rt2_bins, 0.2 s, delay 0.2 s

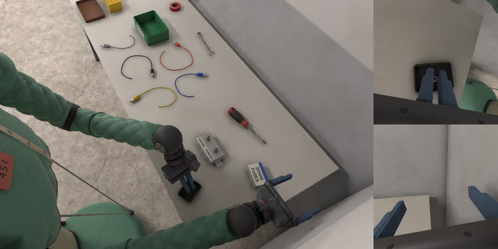R 787 -241 141, 100 0 -7, 2 -98 20, 110. L 502 -66 42, 13 -51 -85, -97 -24 0, 9. Camera 385 -319 908, 20 48 -85, 92 -39 0

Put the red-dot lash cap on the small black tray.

0 128 128 128 128 128 128 0 128 128 124 128 128 128 255
